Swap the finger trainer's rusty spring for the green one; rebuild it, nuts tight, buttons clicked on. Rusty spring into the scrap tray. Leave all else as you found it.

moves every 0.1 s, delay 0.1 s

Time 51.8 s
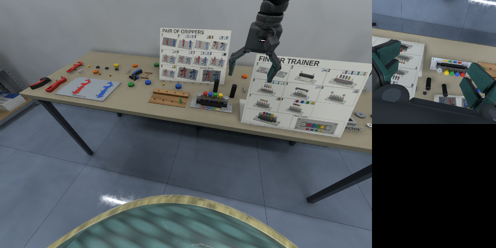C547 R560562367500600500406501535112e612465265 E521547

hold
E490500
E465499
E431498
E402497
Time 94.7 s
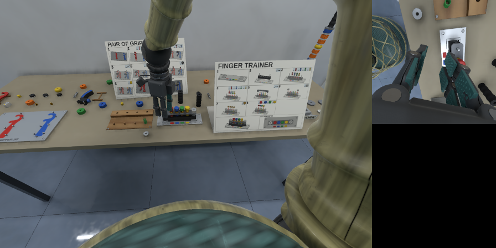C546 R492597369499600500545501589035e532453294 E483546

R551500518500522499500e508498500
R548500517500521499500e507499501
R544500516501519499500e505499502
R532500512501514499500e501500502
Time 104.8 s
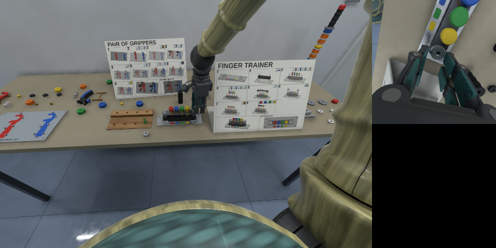C546 R520608381500600500501500600031e554458311 E483546

R496499491500558500500
R495499492500553500490e452497481
R497500496500529500500e477499491
R501500500500499500500e502500501
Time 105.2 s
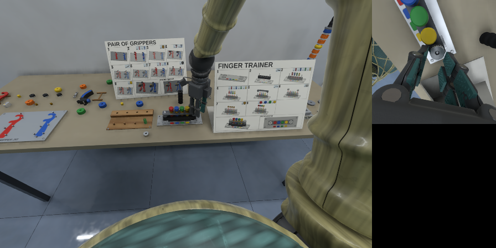C546 R519608378500600500574500567024e536456304 E483546

R504500505500471500500
R505500508500451500500
R504500509500442500500e553506521
R502500510500441500500e554510522
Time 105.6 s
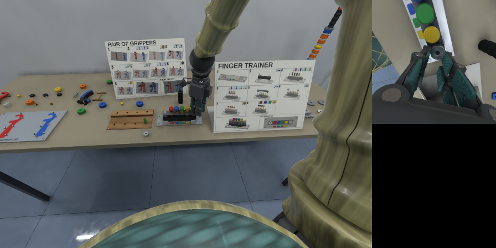C546 R520608381500600500520500598024e552457310 E483546

R500500509500442499500e552513523
R497500509501442500500e551516523
R495500508500442500500e548519523
R494501507500447500500e542521522
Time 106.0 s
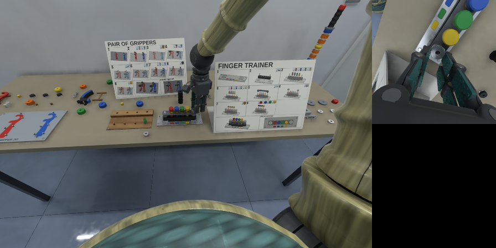C546 R519608385501600500436500577024e573464320 E483546

R497501503500471501500
R500501499500500501510
R503500495500528500507
R505500493500549500500e461481480
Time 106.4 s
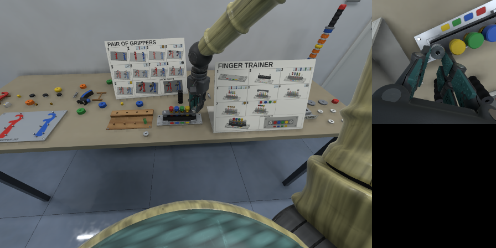C546 R519608385500600499430500572033e575465321 E483546

R504499491500558500500e454481477
R503499490500559500500e451483477
R501500490500558500500e449487478
R498500491500558500500e448491478
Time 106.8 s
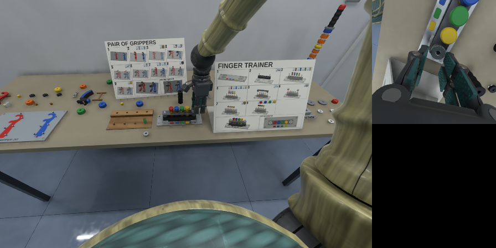C546 R520608381500600500512500599031e554458311 E483546

R496499491500558500500e447494479
R495499492500553500490e451497481
R497500496500528500500e473499490
R500500500500499500500
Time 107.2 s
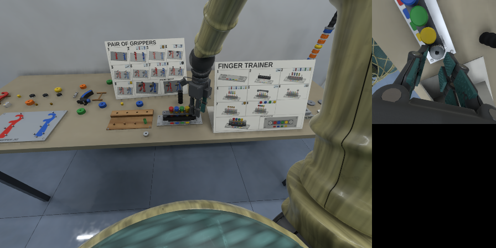C546 R519608378500600500574500568024e536456304 E483546

R504500505500471500500
R505500507500451500500e546503518
R504500509500443499496e554506522
R502500510500442499500
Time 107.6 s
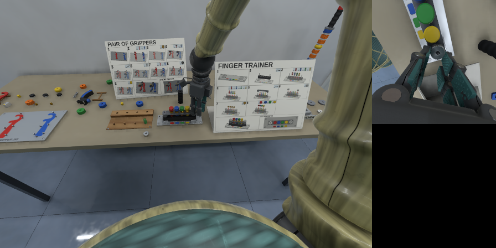C546 R520608381500600500520500598024e552457310 E483546

R499500510500442500500
R497500509500442500500e550517523
R495500508500442500500e550520524
R494500506500447500500e544520522
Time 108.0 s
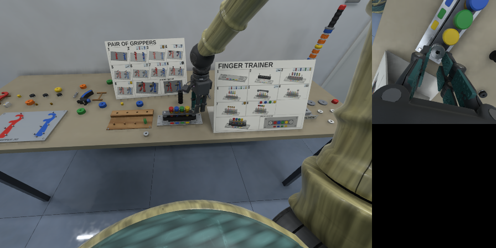C546 R519607385501600500436501577024e574464320 E483546

R496501503500471501500e524512512
R500501499500500501510e502501500
R503501495500529500507e479489488
R505500493500549500500e461481480
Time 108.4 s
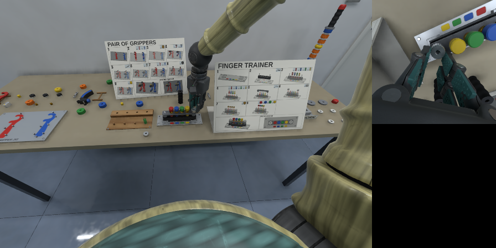C546 R518608385500600500425500566034e576465321 E483546

R503499491500557500500e454480477
R502499490500559500500e451483477
R501500490500558500500e450487477
R499499491500557500500e449490478
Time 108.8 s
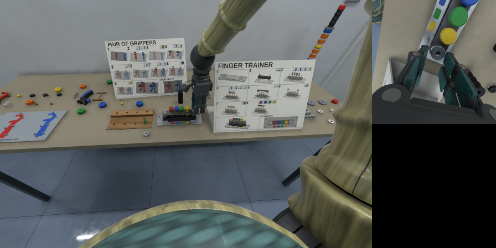C546 R520608381500600500512500599031e555458311 E483546

R496499491500557500500e447493479
R495500492500553500490e451497481
R497500496500529500500e473499490
R500500500500500500500
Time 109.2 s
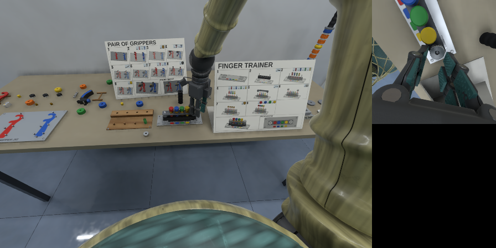C546 R519608378500600500573500569025e537456304 E483546

R504500504500471500500
R505500507500450500500e546503517
R504500510500443500496e554506521
R502499510500442500500e554510522
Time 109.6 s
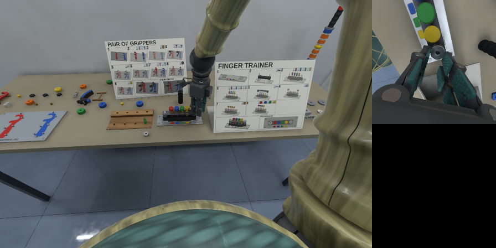C546 R520608380500600500530500595024e552457310 E483546

R499499510500442499500e552513522
R497500509501442500500e550516523
R495500508500442500500e548519523
R494500506500446500500e543520521
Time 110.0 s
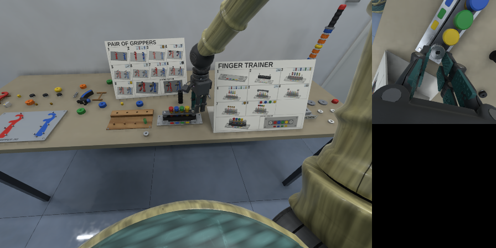C546 R519608385500600500435500576024e574464320 E483546

R496500504500467500500e526514513
hold
hold
R500500499
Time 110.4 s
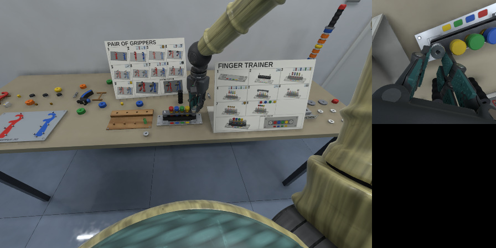C546 R518607386500600500416500554024e581468324 E483546

R500500499500501501510
R501500499500504500507
R501500498500511500500
R502499495500530500500
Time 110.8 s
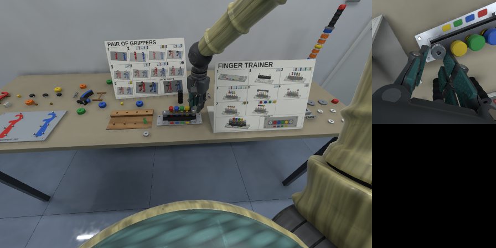C546 R518608386500600500419500558031e579467322 E483546

R505499493500549500500e463481481
R504499491500557500500e457482479
R503500491500558500500e453484478
R500500491500557500500
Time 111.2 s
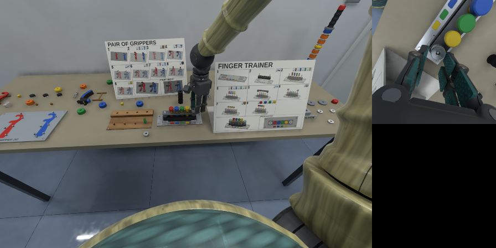C546 R520608383500600500479500598031e561459314 E483546

R498499490500557501500
R496499490500558501500e448493479
R495500492500553500490e452497482
R497500497500528500500e473500491
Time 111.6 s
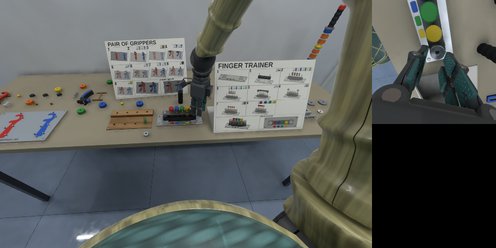C546 R519608378500600500569500572031e538456305 E483546

R500500500500499500500
R504500504500471500500e527501510
R505500507500451499500e547504518
R504500509500444499500e553507521
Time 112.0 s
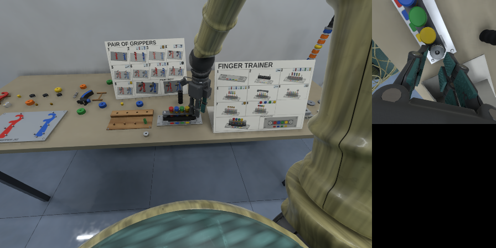C546 R520608380500600500540500592024e547456308 E483546

R502500510500443500500e552510522
R499500509500442500500e550513523
R497500509500442500500e549517523
R495500508500442500500e547520524
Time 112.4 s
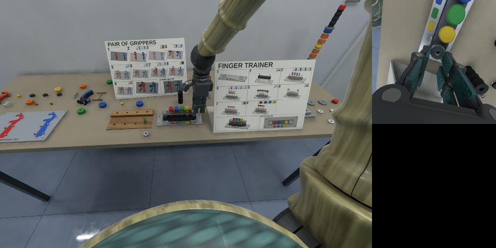C546 R520608383500600500464500593024e569462318 E483546

R494500507500447500500e542521522
R496500503500471500500e523512512
R500500499500500501510e502501500
R503500495501529500507e480488488
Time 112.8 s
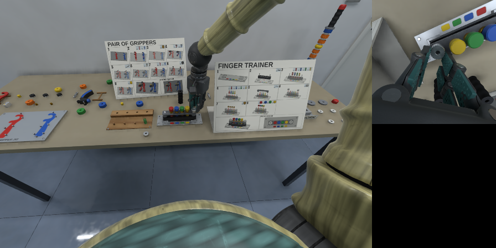C546 R518607386500600499419500558025e579467323 E483546

R505500493501550500500
R504499491500557500500
R502499490500558500500e452483477
R500499490500558500500e452487478
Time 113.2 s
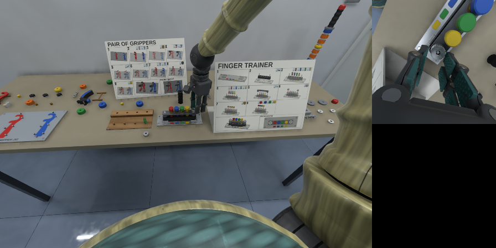C546 R520608383500600500479500598031e561459314 E483546

R499500491500558501500
R496500491500557501500
R495499492500553500490e451497481
R497499496500529500500e474499490
